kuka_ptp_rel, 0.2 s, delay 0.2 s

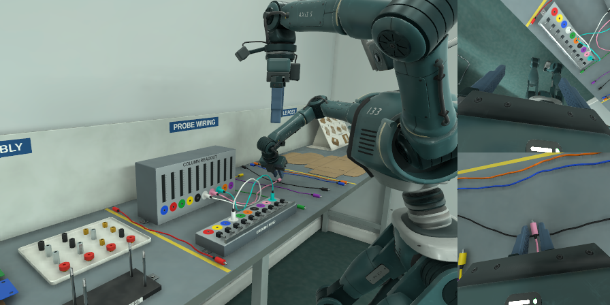R joints 99 61 -128 102 -109 96 -24, 375 -465 36, -25 -60 -76, -93 38 1, 21. L joints 151 44 -119 105 134 -97 53, 362 206 377, 0 0 -100, 0 -100 0, 110. Torso joints 356. Base. Camera 328 935 450, 19 -96 -22, -98 -20 1

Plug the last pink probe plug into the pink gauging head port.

R: PTP_REL {A1 -0.21, A2 -0.13, A3 -0.03, A4 -0.20, A5 -0.04, A6 -0.22, A7 0.05}
L: PTP_REL {A1 -0.01, A2 0.03, A3 -0.02, A4 0.10, A5 -0.02, A6 0.07, A7 0.04}
